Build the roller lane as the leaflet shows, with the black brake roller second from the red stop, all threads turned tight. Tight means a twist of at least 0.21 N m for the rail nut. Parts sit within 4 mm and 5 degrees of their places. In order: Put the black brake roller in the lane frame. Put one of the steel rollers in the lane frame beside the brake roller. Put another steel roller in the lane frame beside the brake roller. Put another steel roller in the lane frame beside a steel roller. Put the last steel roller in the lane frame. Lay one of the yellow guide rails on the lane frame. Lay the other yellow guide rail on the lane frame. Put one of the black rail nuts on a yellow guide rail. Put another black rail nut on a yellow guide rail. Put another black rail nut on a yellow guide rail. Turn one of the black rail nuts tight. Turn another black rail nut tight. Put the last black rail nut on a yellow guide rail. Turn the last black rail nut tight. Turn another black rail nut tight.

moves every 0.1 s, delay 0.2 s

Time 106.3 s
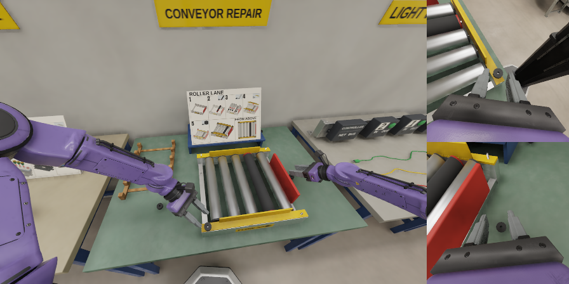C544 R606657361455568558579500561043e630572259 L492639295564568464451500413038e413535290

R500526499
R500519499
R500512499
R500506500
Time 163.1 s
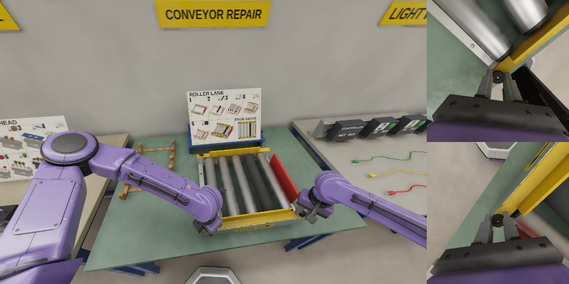C543 R590652304499600499419500558025e635579236 L496652292500600500565500424025e420563306

R501499504501527499500 L500500502500527500500
R501499504501526499500 L500500502500526500500
R501499504501519499500 L500500501500519500500
R501499503501511500500 L500500501500511500500
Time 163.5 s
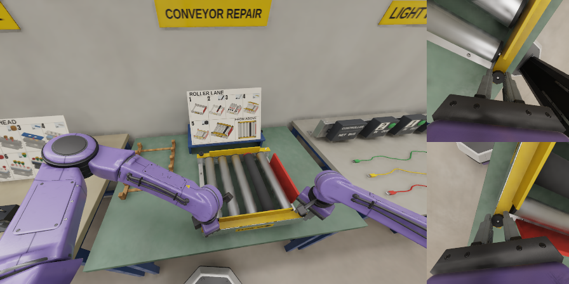C543 R590652304500600499441500581025e635579236 L496652292500600500537500407025e419565306

hold
hold
hold
R500500501500500500500
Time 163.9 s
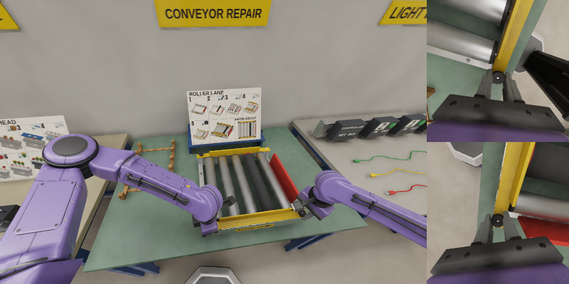C544 R590652304499600500452500588025e635579236 L496652292500600500525500403026e419566306

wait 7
R500500500500500500513 L499500501500500500512
hold
hold
hold
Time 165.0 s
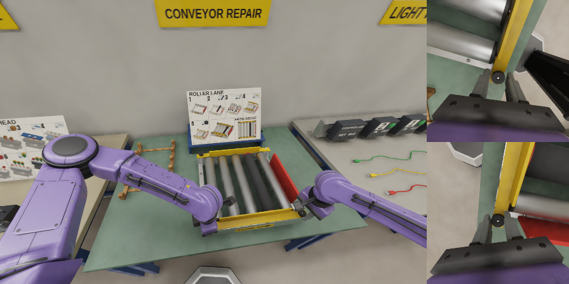C544 R590652304499600500452500588039e635579236 L496652292500600500525500403038e419566306

R500499500 L500499499
R500493501 L500494499
R501485503500501500500 L500487501
R504474508499507502500 L501479507501499497500
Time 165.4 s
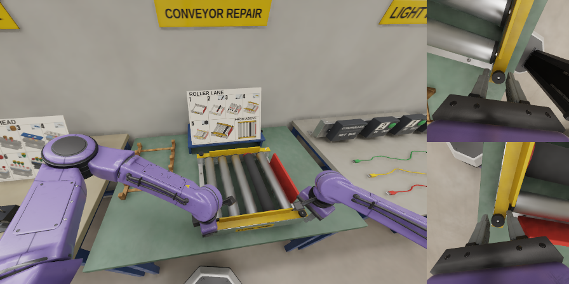C544 R590652304499600500452500588038e635579235 L495651292500600500525500403038e418566306

R507467512498514505500 L502473515502498494500
R510466519497522508500 L503478519502498493500
R512471525497528511500 L502487520502498493500e482505494
R514476528497531512500 L502496514501499495500e489508497
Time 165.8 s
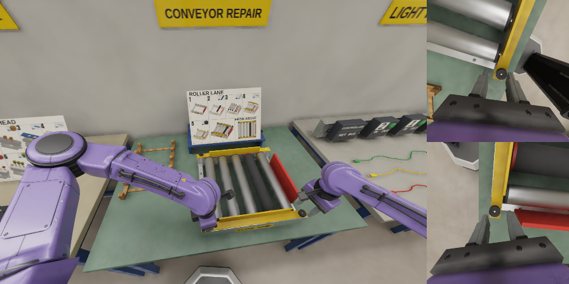C544 R591642307495600499462499592038e635579235 L496644295505600502526500403038e415562304

R514479528498531512500 L501499508
R511484522499524510500
R508489515500517507500
R504493508500509504500
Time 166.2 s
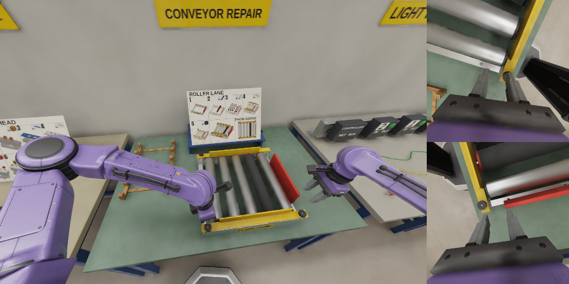C544 R596634316481598500498500600038e635576237 L497642299510599503527500404038e411564302

hold
hold
hold
hold
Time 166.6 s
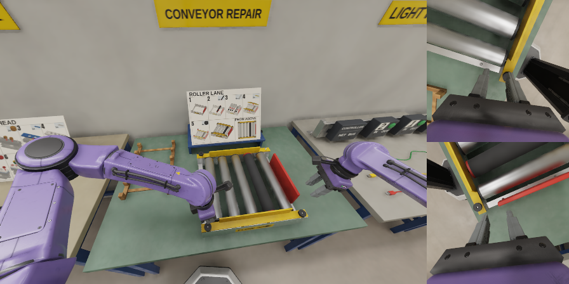C544 R598632319476597502509500600038e635575238 L497642300510599503527500404038e411564302

hold
hold
hold
R500500499
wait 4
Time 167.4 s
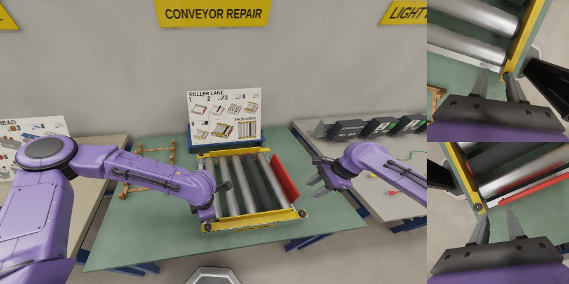C544 R598632319476597502509500600038e635575238 L497642300510599503527500404038e411564302

R499500500 B508500508
B521500523
B536501539
R498502507 L498503506 B548502550
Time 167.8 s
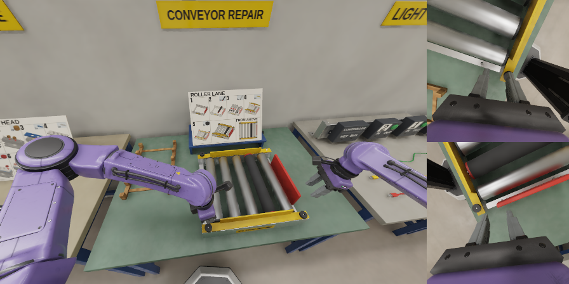C543 R597631320476597503509499600038e635575240 L496642301510599504527501404038e410564305

L498502505499499500500 B554503557
L498501502 B554503557
B549502551
B539501540
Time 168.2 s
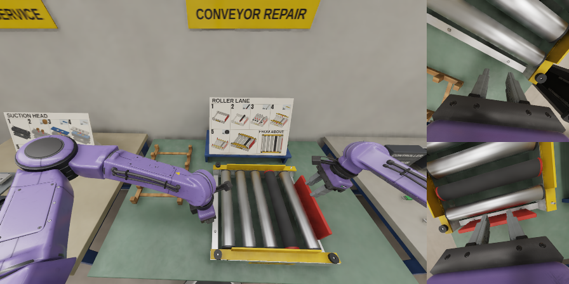C544 R597632319476597502509501600038e635575231 L496642299510600503528500404038e412564300

B524501526
R501499496 L501499497
hold
hold
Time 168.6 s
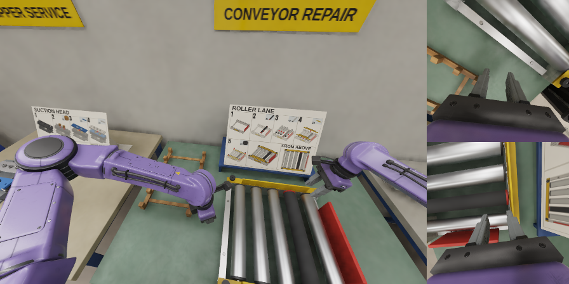C544 R597632318476597501509501600038e635574235 L496643299510599502528499404038e411564300

hold
hold
hold
R500500500
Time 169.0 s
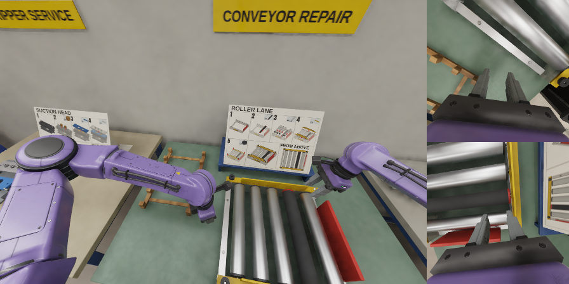C543 R597632319476597502509500600038e635575238 L496642300510599503528500404038e411564303

L501499498
hold
hold
hold
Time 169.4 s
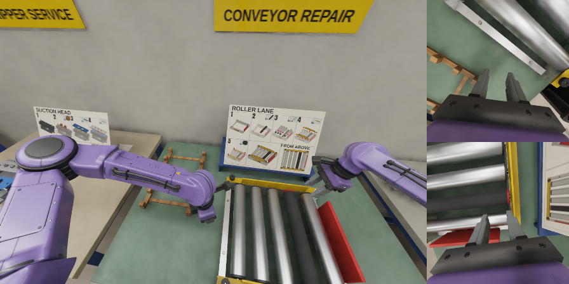C544 R597632319476597502509500600038e635575238 L497642300510599503528500404038e411564303

R507502505501505502500
R517505510501511504500
R533511520503521507500
R546516529504529509500
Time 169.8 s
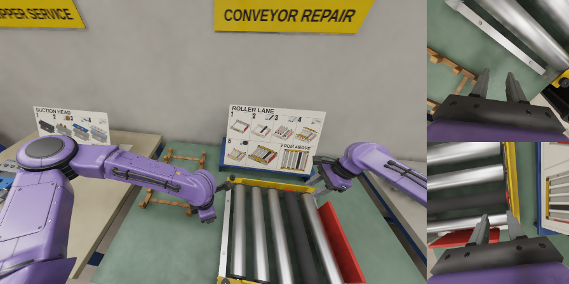C544 R599632320475597503512500599038e635575237 L497642300510599503528500404038e411564302

R554519538505535511500
R556520543506538511503
R554520549509540511500
R551520554510541510500
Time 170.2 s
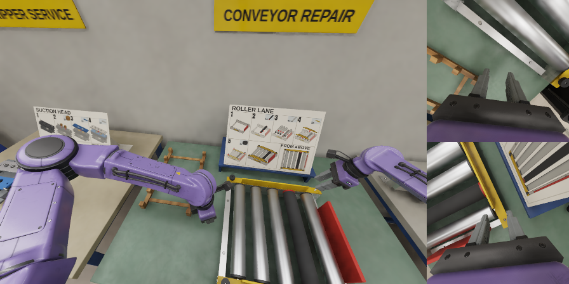C544 R614638331467593518546500589039e635576237 L497642300510599503528500404038e411564302

R547520560512541509500
R543519564513542507500
R537520568514541505500
R531519570514541503500e482504551
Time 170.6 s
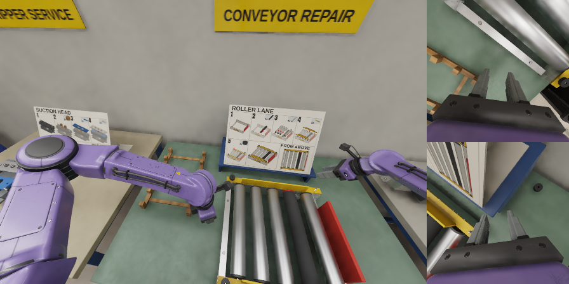C544 R632645350470585544583500556041e634571247 L497642300510599503528500404038e411564303

R525519571515539502500
R521517568514537501500
R515514555512530500500
R509509539509521500500
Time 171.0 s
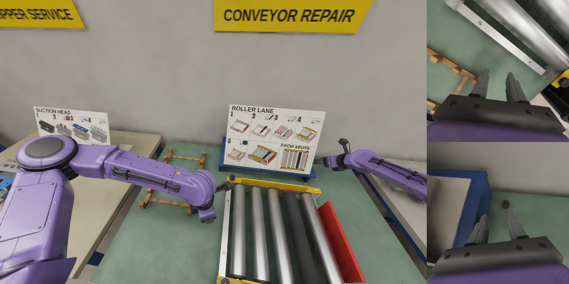C544 R643652375494575566599500510041e627571264 L497642300510599503528500404038e411564302

R505504521505512500500
R502501509
hold
hold
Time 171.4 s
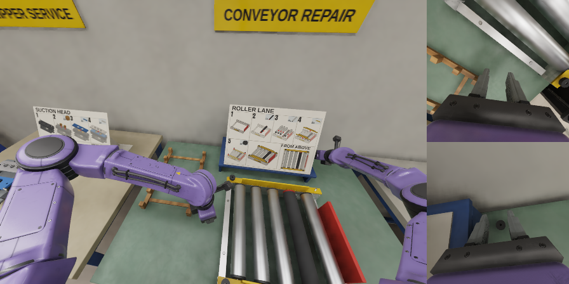C544 R647655388510569572599500486041e618575278 L497642299510599503528500404038e411564302

hold
hold
hold
hold
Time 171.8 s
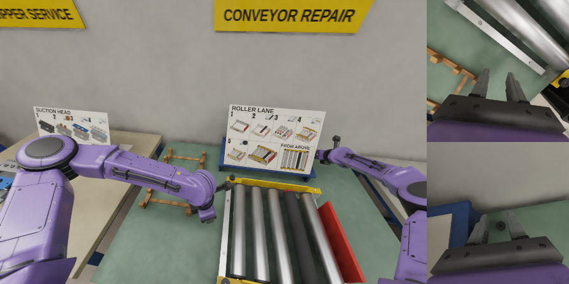C544 R647655388511569572599500485041e617575279 L497642300510599503528500404038e411564302

R500504500
R500509501
R499518502501500500500e494513507
R499524502e493519506
R500527501e493523504
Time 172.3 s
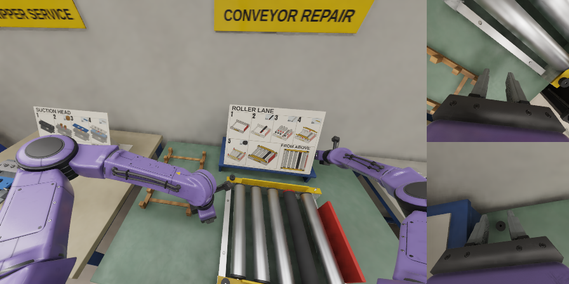C544 R646657388510569572599500485041e617577280 L497642300510599503528500404038e411564302

R500525500e495524501
R501519499
R500513499
R500506500
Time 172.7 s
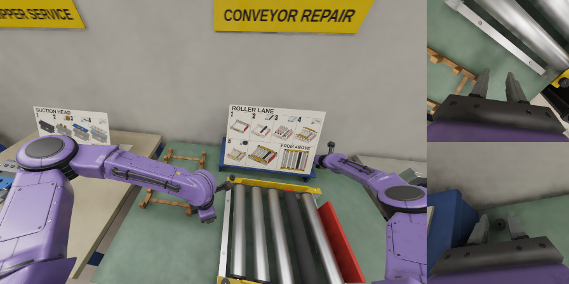C544 R646666389510568572599500485041e615584282 L497642300510599503528500404038e411564302

hold
hold
R500500500
R500500500500500499472
hold
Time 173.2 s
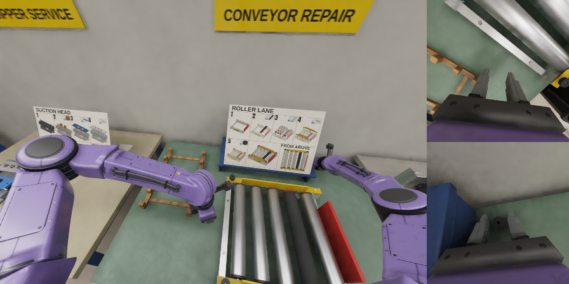C544 R646669389511568573599500485041e614588282 L497642300510599503528500404038e411564302

hold
hold
hold
hold
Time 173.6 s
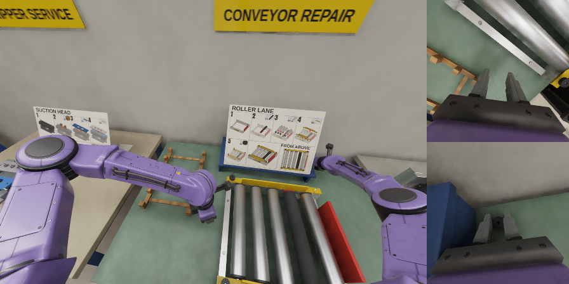C544 R646669389511568573599500485027e614588282 L497642300510599503528500404038e411564302

R500490499
R500480496
R502472478
R503471456
R502474438
R499479429
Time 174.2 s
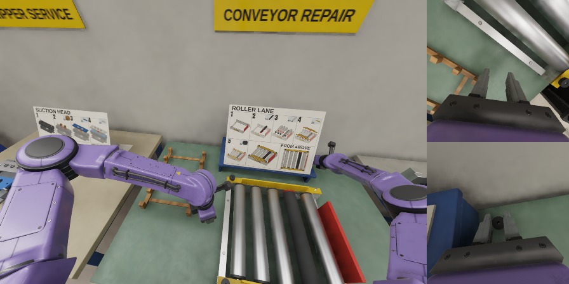C544 R647663387512568573599499485027e617580280 L497642299510599503528500404038e411564302

R491482428
R483483430499500501500
R473483434e502454458
R465482438e494454466
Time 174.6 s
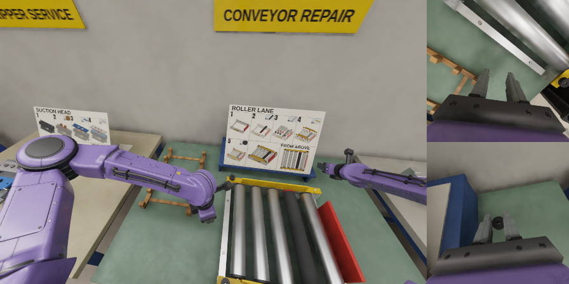C544 R646654364512567573599499485027e626561263 L497642300510599503528500404038e411564303

R457482444e487454475
R452483449e482457481
R451485456e480462488
R454489463e481470493
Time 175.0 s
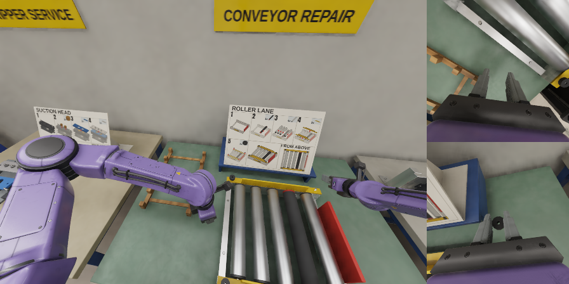C544 R635648341511568573599500485027e626545249 L497642300510599503528500404038e411564302

R467497475e489483499
R482504486
R494506495
hold
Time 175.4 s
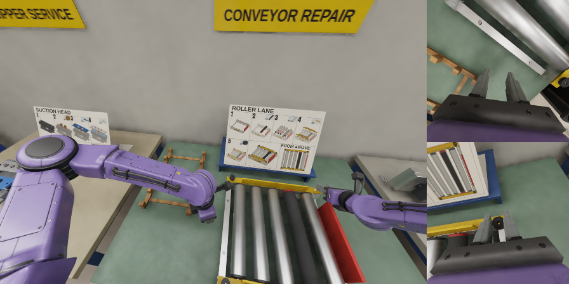C544 R619643328511568573599499485027e620534246 L497642300510599503528500404038e411564302

hold
R499500500500500500500
hold
hold
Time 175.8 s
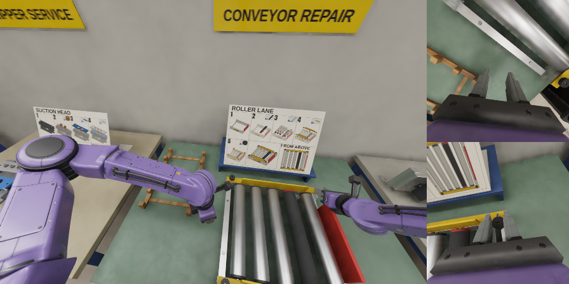C544 R617645326511568572599500485027e620534246 L497642300510599503528500404038e411564302

hold
hold
hold
R500499500
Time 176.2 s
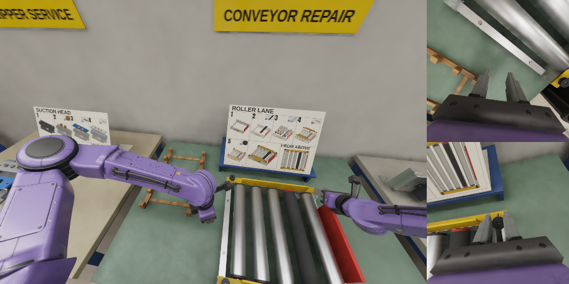C544 R617645326511568572599500485027e620534246 L497642300510599503528500404038e411564302

R500499502
R501500504
R501500506
R501500506
R501500507
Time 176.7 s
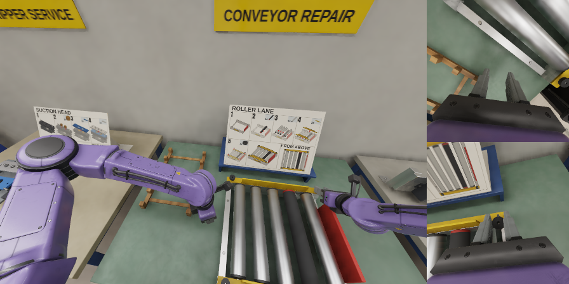C544 R617645327511568572599500485027e620535247 L497642300510599503528500404038e411564302

R501500506
R501500507
R500500507
R501501507
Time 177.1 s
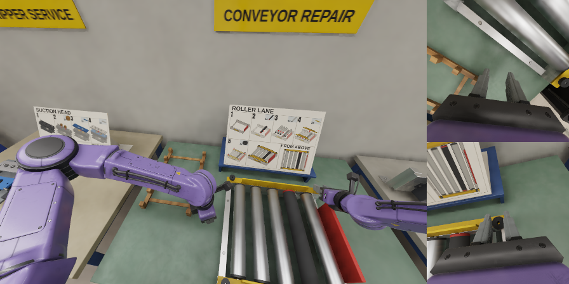C544 R618645330511568572599500485027e620535248 L497642300510599503528500404038e411564302

R501501506
R501501506
R500503504
R500505502
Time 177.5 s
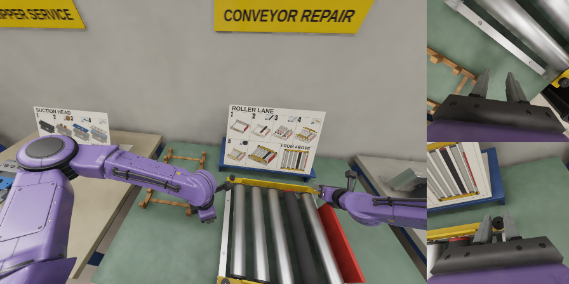C544 R618646332511568572599500485027e620536250 L497642300510599503528500404038e411564302

R500507500
R501507499
R500506499
R500506500
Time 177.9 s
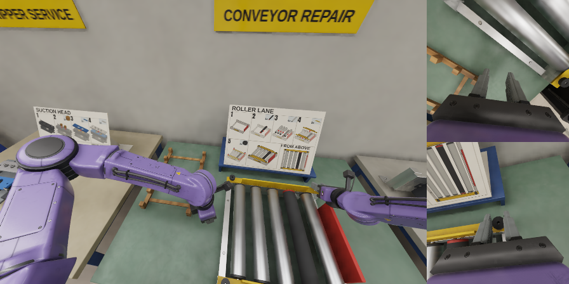C544 R618648333511568572599500485027e621537251 L497642300510599503528500404038e411564302

hold
R500500500
hold
hold
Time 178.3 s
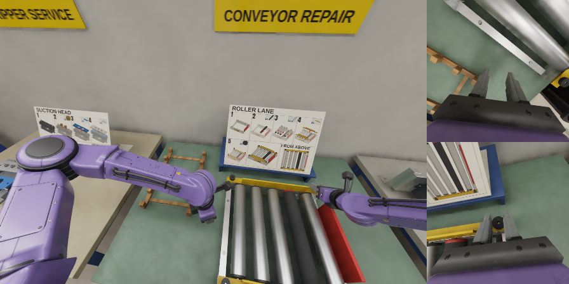C544 R618649333511568573599500485027e622539252 L497642300510599503528500404038e411564303

hold
hold
hold
R501500500500500500511 L503500505500493500500
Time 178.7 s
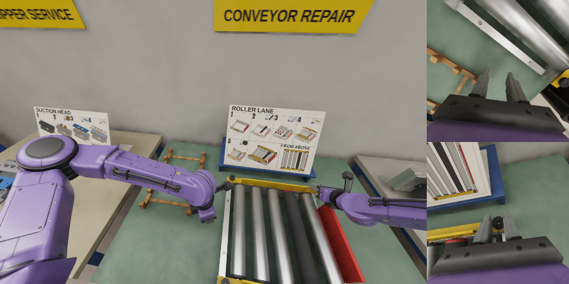C544 R618649333511568573599500485026e622539251 L497642300510599503528500404038e411564302

R501500500499500500500 L506500510500485501500
R501500500495500501500 L511500519499473501500
R500500499490500502500 L515501526499463501500e523490506
R500500498481500503500 L518501531499456501500e527491507
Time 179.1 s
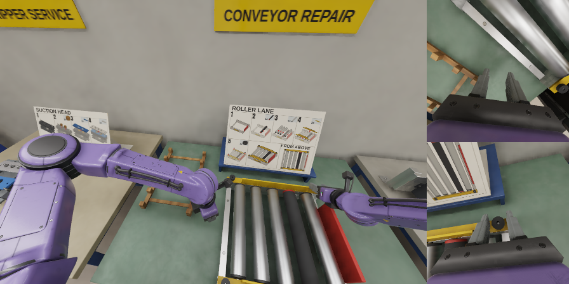C544 R618649333511569572599500485037e622539251 L498642302509600504539500408038e412563303

R500500498473500504500 L519501532498454501500e530490506
R500501497467500505500 L518500533498453501500e531490505
R499502496464500505500e437484555 L518501533498453501500e532491504
R498503496464500505500e435497558 L519500533499453501500e532492503
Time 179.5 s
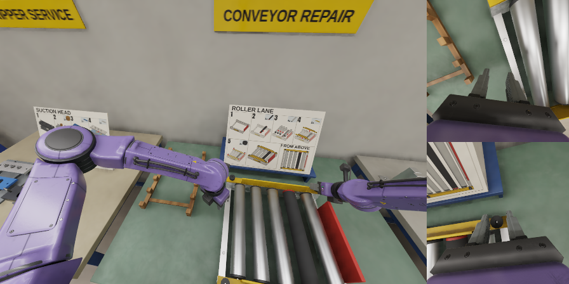C544 R619649332508584553599500485037e612531259 L504643313505600505580499441038e422559305

R497504496466500505500e439511557 L520500532499453501500e532494502
R497503498473500505500e453518545 L520500532499453500500e532496501
R498502498480500504500 L520500532498453500500e531498500
R499501499489500502500 L520501531498453499500e531501500
